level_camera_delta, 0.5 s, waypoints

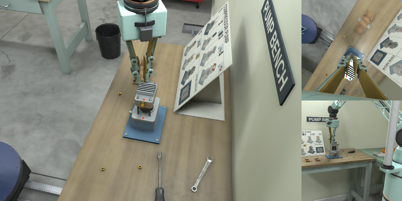R -17 538 606, 0 100 0, 97 0 24, 13. Base. Camera 725, 2 74 68, 100 -2 0

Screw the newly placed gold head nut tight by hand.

R508500498500591500494 B500500500
